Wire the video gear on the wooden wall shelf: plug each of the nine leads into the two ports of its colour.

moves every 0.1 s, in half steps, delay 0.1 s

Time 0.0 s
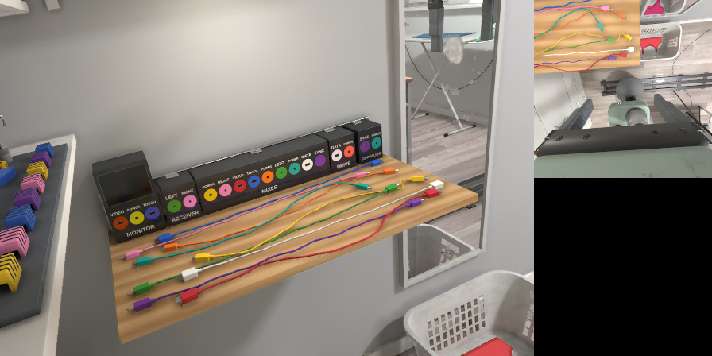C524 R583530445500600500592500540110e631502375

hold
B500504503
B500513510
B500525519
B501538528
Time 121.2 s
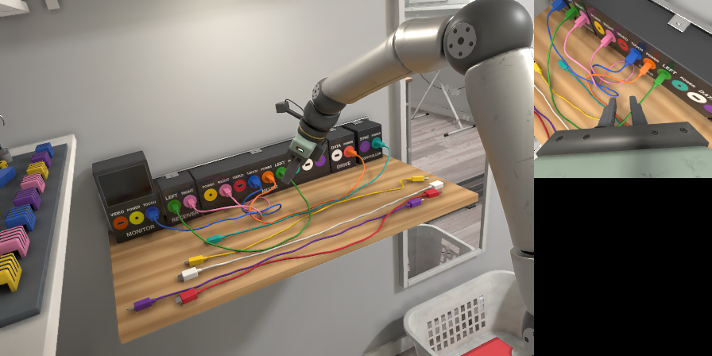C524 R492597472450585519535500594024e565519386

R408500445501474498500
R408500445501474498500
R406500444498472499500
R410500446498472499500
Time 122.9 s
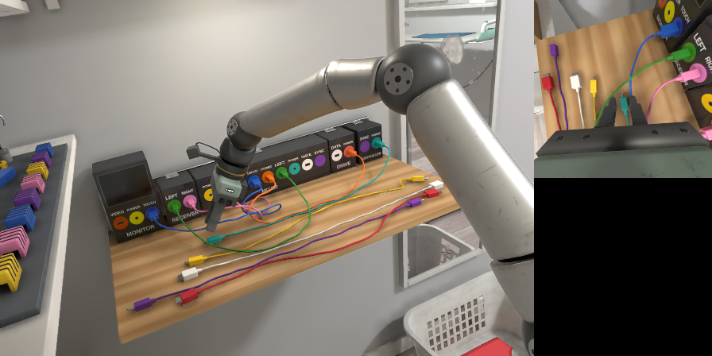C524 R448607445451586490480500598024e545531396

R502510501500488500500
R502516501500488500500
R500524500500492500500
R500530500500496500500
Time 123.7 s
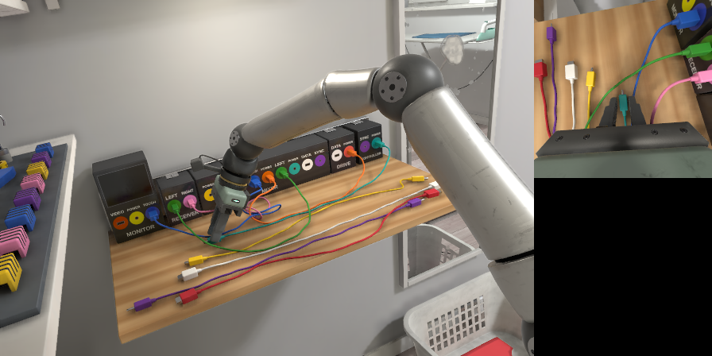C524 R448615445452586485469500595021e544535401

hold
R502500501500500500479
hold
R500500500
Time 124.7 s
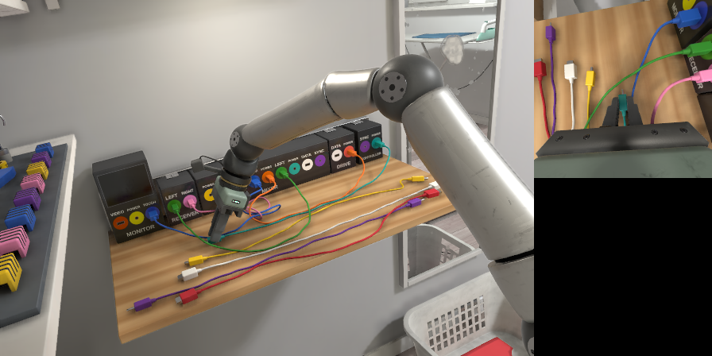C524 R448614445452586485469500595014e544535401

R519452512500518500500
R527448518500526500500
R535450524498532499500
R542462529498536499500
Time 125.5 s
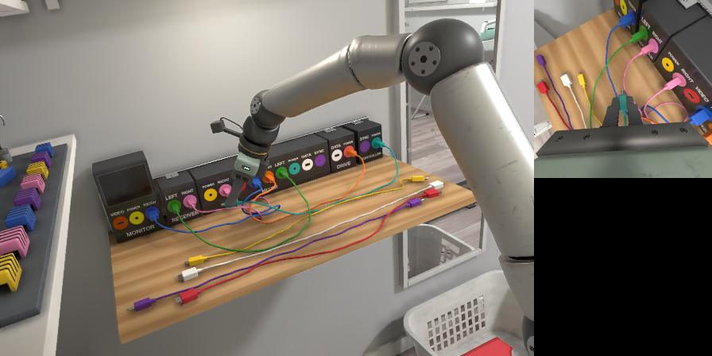C524 R463598455450586505510500599014e553523389

R563500540501538498500
R563500540500536500500
R563500540500536500500
R561502540501536498500
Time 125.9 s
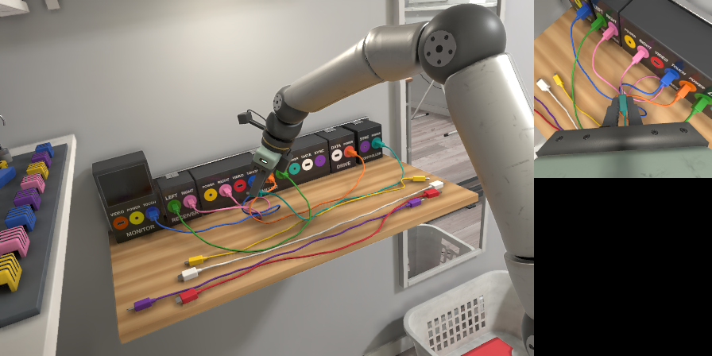C524 R477598464453586519538500593014e557519384

R561500540501538498500
R563500540500538500500
R563500540500536500500
R561502540500536500500
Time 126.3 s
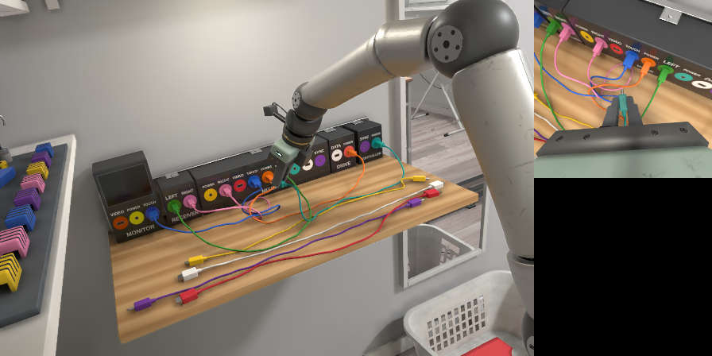C524 R491598473461587531563500578014e558517381

R558504538500536500500
R550510537500538500500
R539516536501536498500
R521522533501532498500
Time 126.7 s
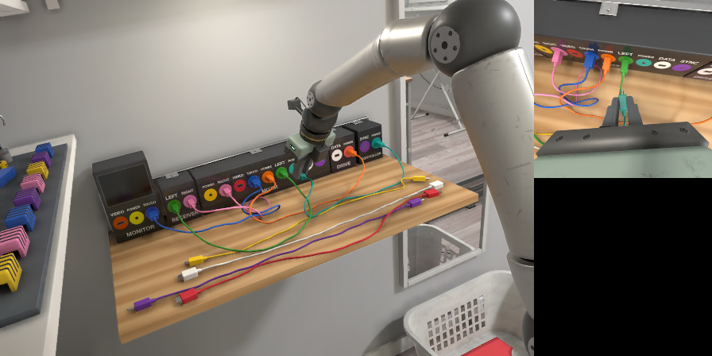C524 R503599481471587541582501557014e557517381

R510522533500526500500
R502516527500516500500
R498506521
R495502511500502500500
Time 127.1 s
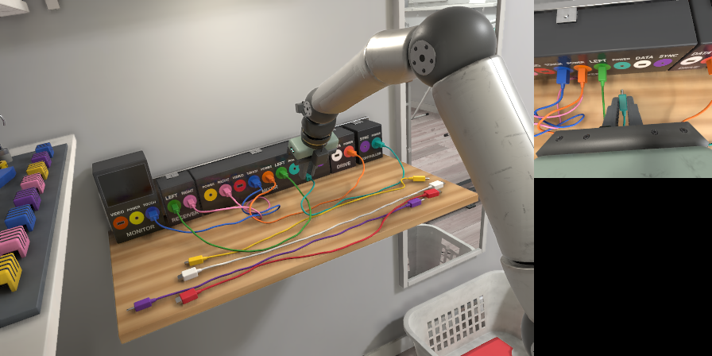C524 R506603488480587545591500540014e552520384

hold
hold
hold
hold
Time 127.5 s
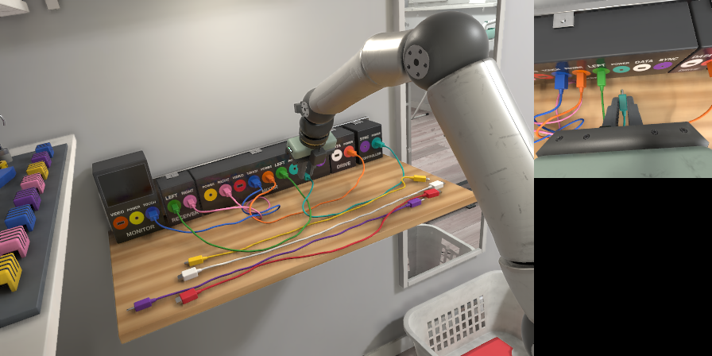C524 R506603490480587546592500539014e551521385

hold
R499500508
R495500517502502501500
R489500526
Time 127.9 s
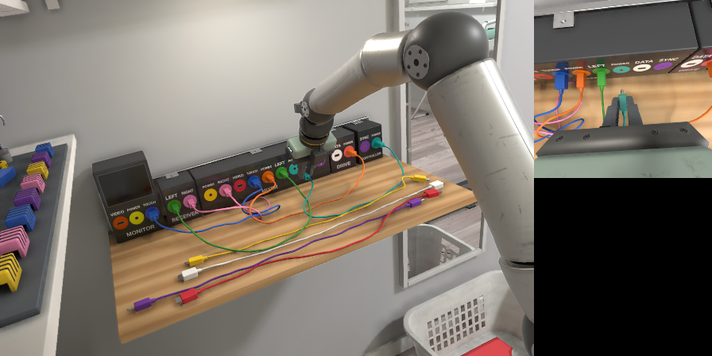C524 R506603490480587546592500540014e551521385

R487498531502502501500
R488500532
R490500528
R491500522
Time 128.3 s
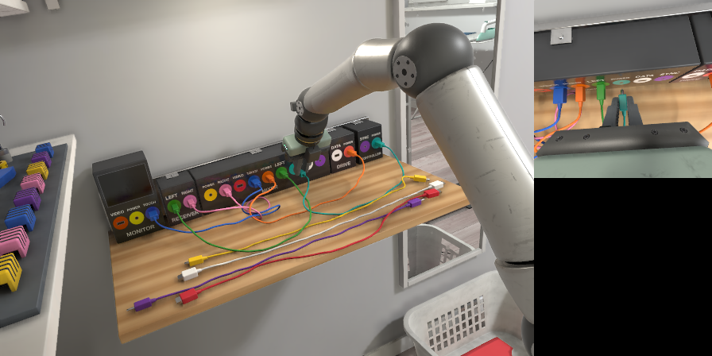C524 R503603497480586547592500538014e549525390

R493500517
R494500513
R494498513
R495500511
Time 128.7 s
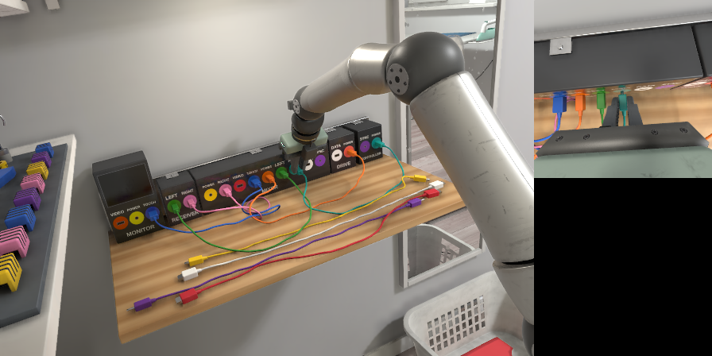C524 R502603500481587546592500538014e547527393

R496500509504502502500
R496500509
hold
hold
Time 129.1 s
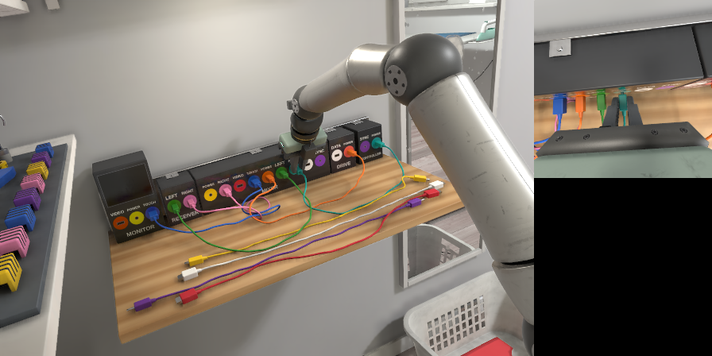C524 R502603500481587546593500537014e547528393

R494500513
R492500518
R491500522506500502500
R493500521
R492500518
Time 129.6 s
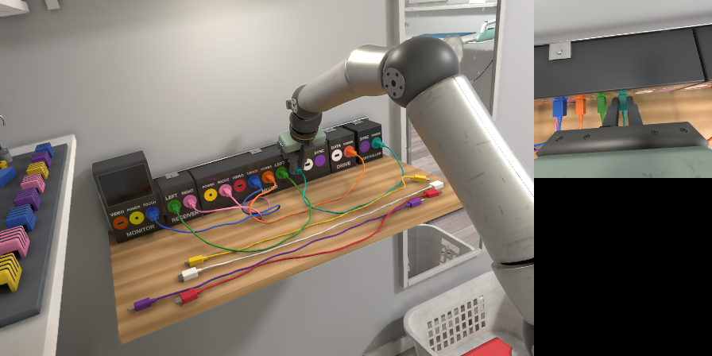C524 R501603501481587546593500538014e546528394

hold
hold
R495500511
R496500505506500502510
R497500503
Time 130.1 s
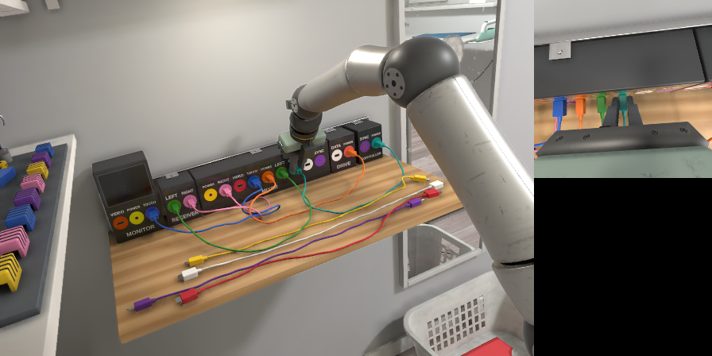C524 R501603501481587546593500538014e547528394

hold
hold
R501498498
R502494494
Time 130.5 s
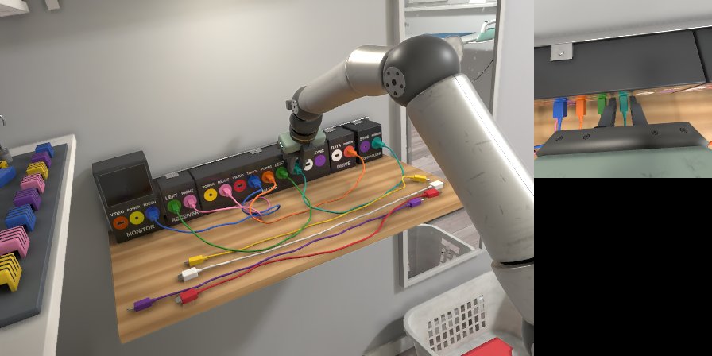C524 R501603502480586547593500538024e547528394

R504490491
R505486483
R505482474500498500500
R499482462502490501500
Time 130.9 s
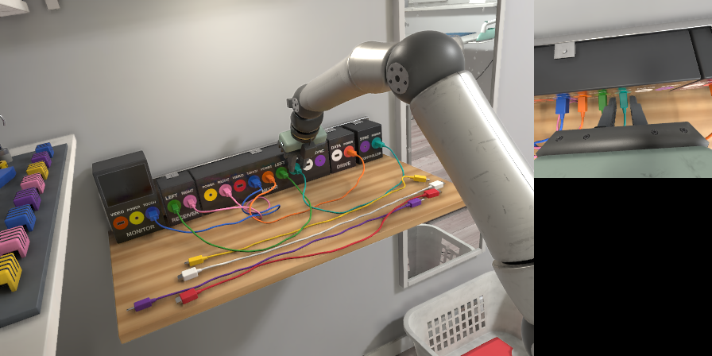C524 R501601499480586548593500538024e548526391

R489484450502480501500
R475488437502472501500
R459494428502466501500
R448500430502464501500
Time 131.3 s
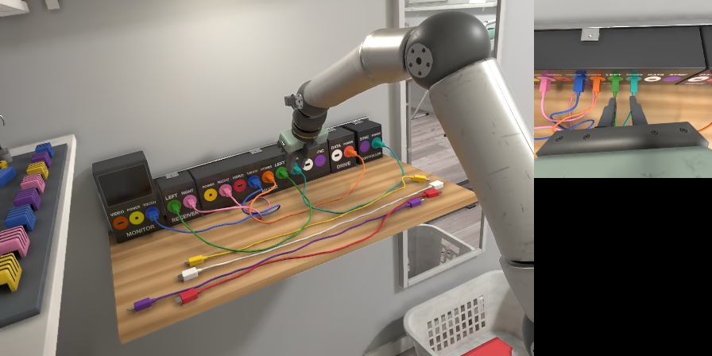C524 R499598488473585546586500550024e553520384

R439504430500462500500
R433506432498462499500
R433506434498462499500
R433506434500462500500
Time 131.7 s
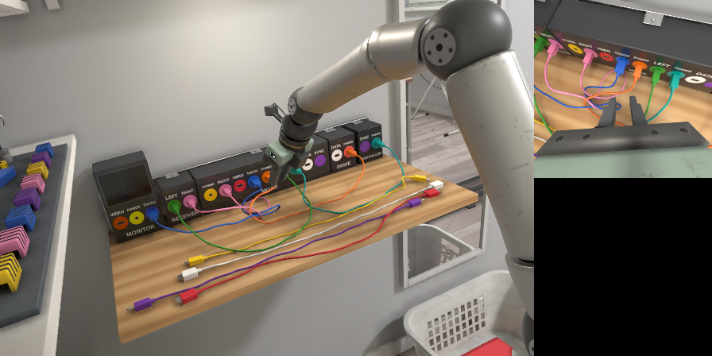C524 R486598473461585537569500573024e555517380

R433506432500462500500
R433506432500464500500
R433506434499464502500
R433506432499462502500
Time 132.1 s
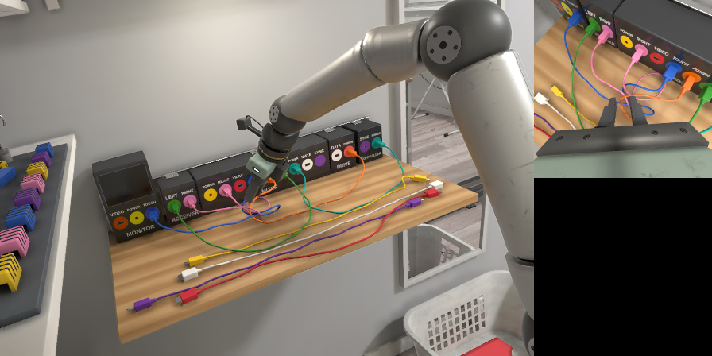C524 R471600458453585525545499589024e555518380

R435506433501462503500
R435506433501464507500
R436506436501464509500
R441508440501464509500
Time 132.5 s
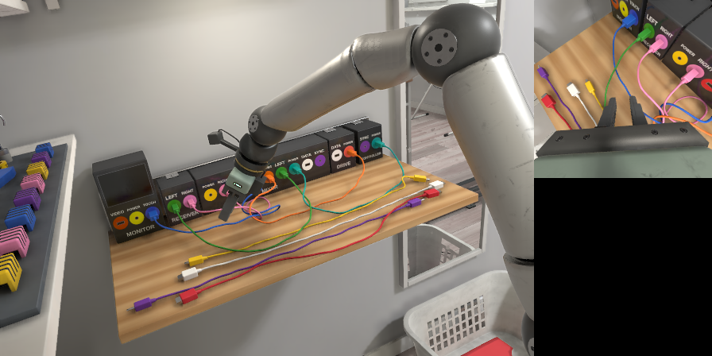C524 R456601443445583511518500598024e553519383

R448510445500464511500
R459518454499466513500
R468522464499468513500
R477520473497472512500
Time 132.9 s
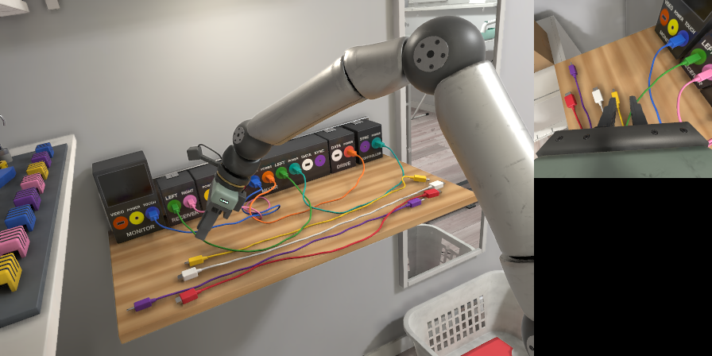C524 R445604431438579495491500600024e552523389

R486516483498480510500
R495510491
R499504497499498502500
hold
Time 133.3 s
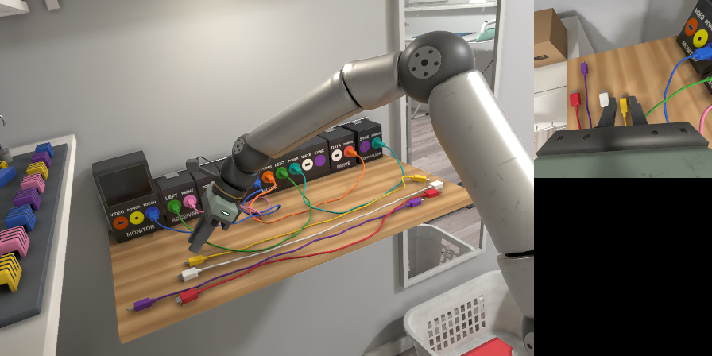C524 R441607427435574484476500597024e553528396

R500500500
hold
hold
hold
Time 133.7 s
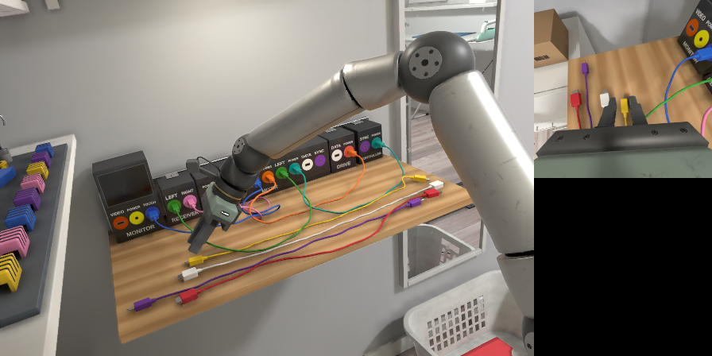C524 R441607426435574484476500597024e553528396

R502508501
R502518501
R501526503
R499528502
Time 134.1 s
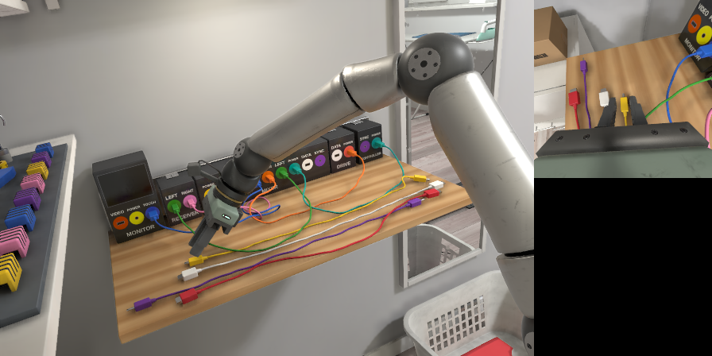C524 R441610426435574484476500597024e553528397

R500524500500498500500
R500516500
R502510501
hold
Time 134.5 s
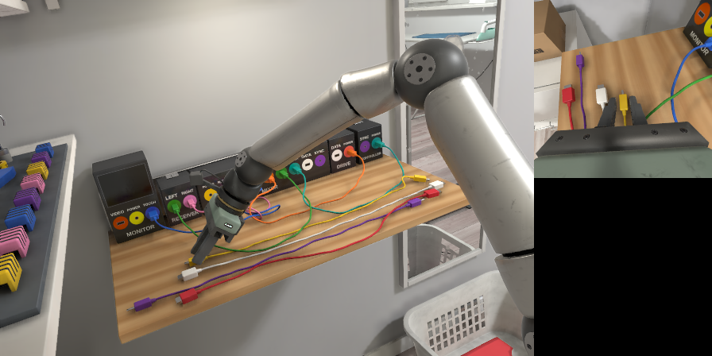C524 R441614427435574483475500597024e552531400

R500500500
R500500500500500500476
R500500500
hold
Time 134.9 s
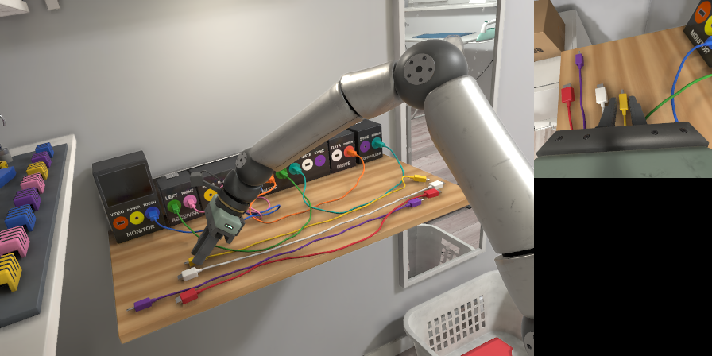C524 R441615427435574484475500597014e552531400

hold
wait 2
R500488500500502500500
R497476501501504498500
R492470503502508496500
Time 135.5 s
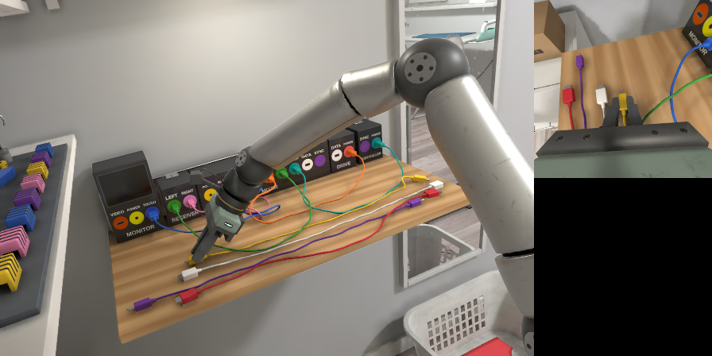C524 R441613427435574484476500597014e552530399

R483470508501516494500
R477474512501526492500
R473480512502532490500
R471482516500534489500
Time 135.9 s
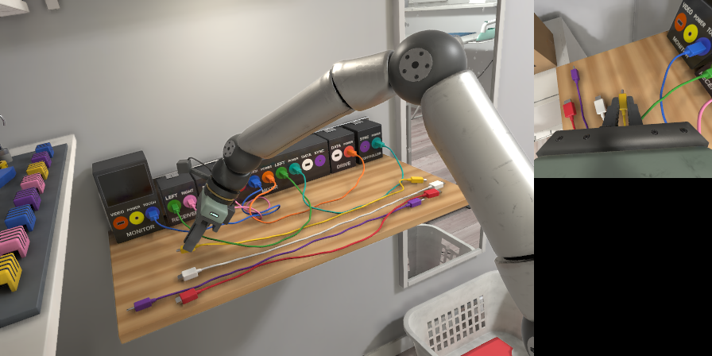C524 R438607429437578494491500600014e548526392

R469482517500534489500
R469486517500536489500
R467488516499536491500
R466490518499536493500
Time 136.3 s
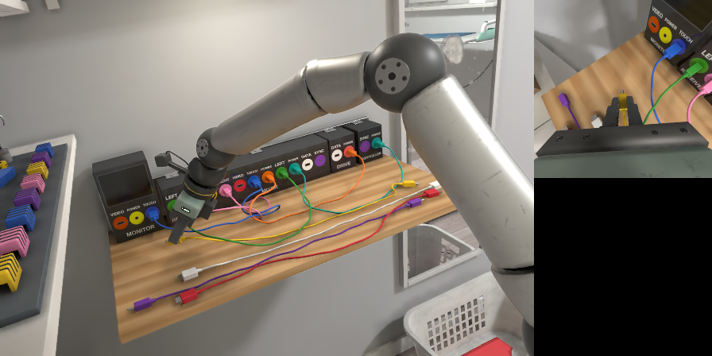C524 R431603432444582510518500598014e538525383

R465492520499536493500
R465492520500536496500
R465492520500538500500
R466494518499538502500
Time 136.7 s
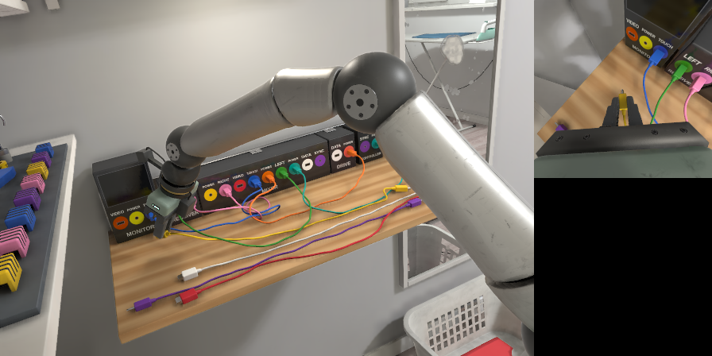C524 R423601437452585523544500590014e526528377

R466492518501536503500
R468494519503536503500
R469496517507536505500
R472502514508536508500
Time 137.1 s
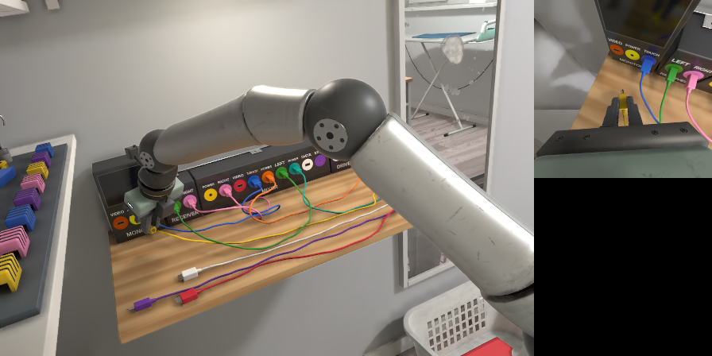C524 R416600441459583537567500574014e516534372

R478508510509536508500
R483512510509534508500
R483516508510534507500
R486516512510530507500
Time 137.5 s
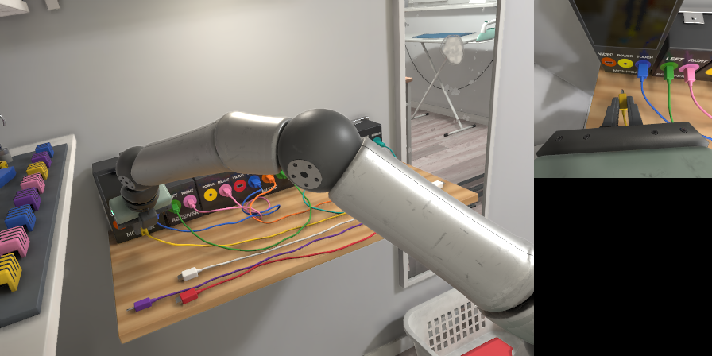C524 R411602443466578552584500554014e507540365

R486514513509524504500
R490508518506516502500
R491504516
R495500511500502500500
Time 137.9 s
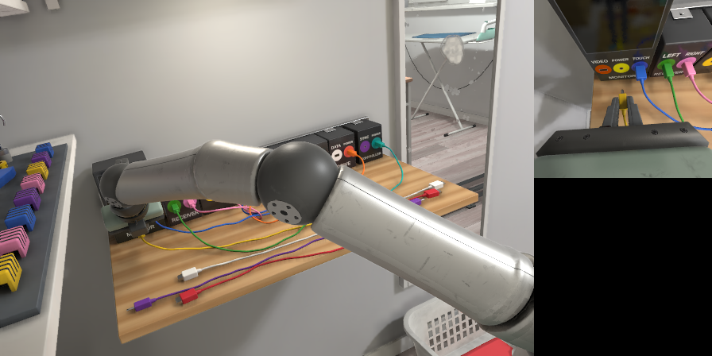C524 R408605446473574561592500540014e499548361

hold
hold
hold
hold
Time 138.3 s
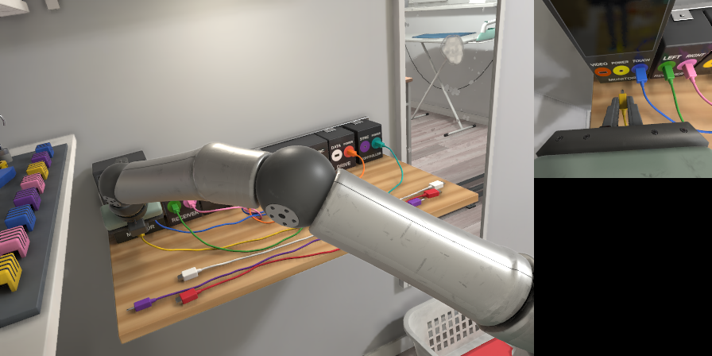C524 R408604447474574561592500539014e499550362

hold
R499498508
R495496517
R491496527502500501500
R487494531
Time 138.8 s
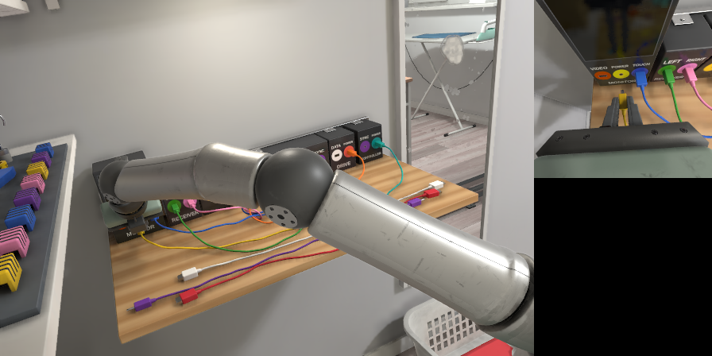C524 R407604450474574562592500539014e498551364

R487496529
R490498528
R491498522
R492500518
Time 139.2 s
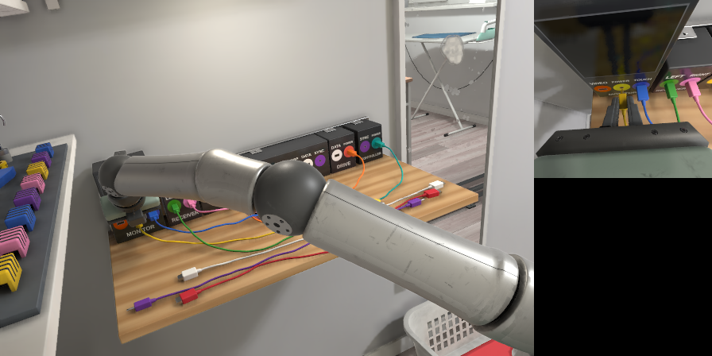C524 R404603456473574562592500539014e496557370

R494500513
R494500513
hold
hold
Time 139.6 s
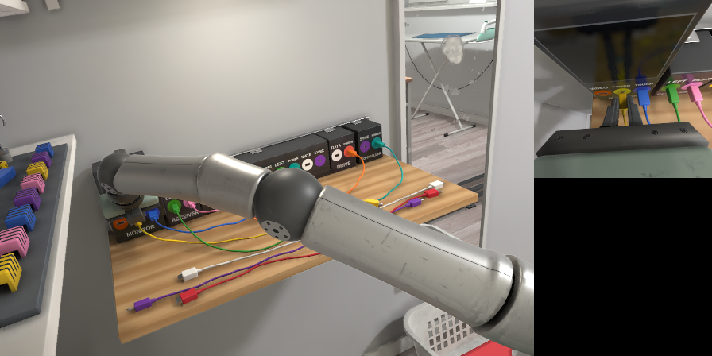C524 R404603458474574561592500539014e495562374

hold
R494500513
R494502519504500502500
R492502523505500504500
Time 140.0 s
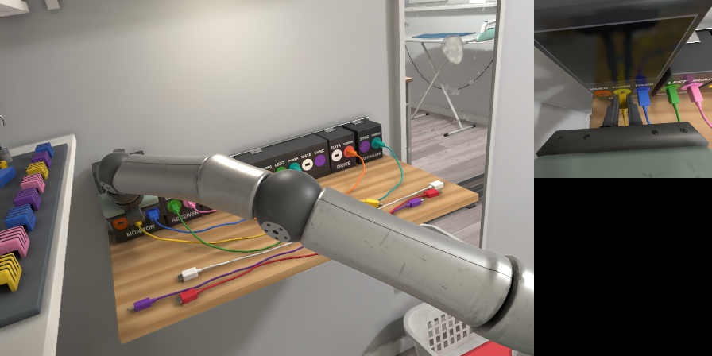C524 R403603458474575561592500539014e495562374

R493502521
R492504518507500503500
R492504518509500504500
hold
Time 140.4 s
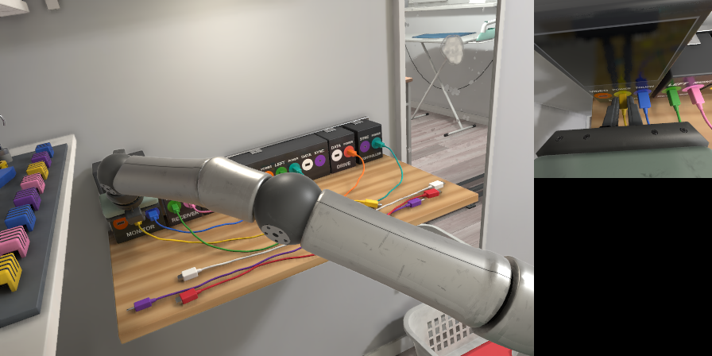C524 R403603459474573563592500539014e495564375

hold
R496502509
R498498504506498502510
R499498502
